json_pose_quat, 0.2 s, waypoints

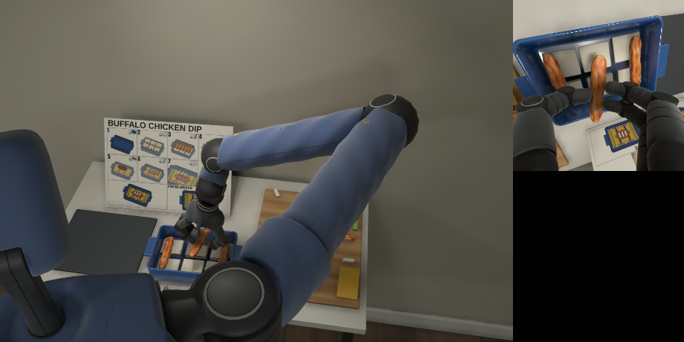R 663 -263 88, 14 17 -97, 61 76 22, 19, tips 0 -23 158, 15 18 160, -15 18 160. Camera -334 -163 1332, 69 -19 -70, -28 -96 -2
{"arm": {"position": [0.663, -0.263, 0.088], "rotation": [0.038, 0.328, 0.938, 0.106], "gripper": 0.019, "thumb": [0.000, -0.023, 0.158], "index": [0.015, 0.018, 0.160], "middle": [-0.015, 0.018, 0.160]}}

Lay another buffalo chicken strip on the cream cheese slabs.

{"arm": {"position": [0.674, -0.219, 0.089], "rotation": [0.029, 0.256, 0.959, 0.116], "gripper": 0.004, "thumb": [0.000, -0.014, 0.154], "index": [0.015, 0.012, 0.157], "middle": [-0.015, 0.012, 0.157]}}
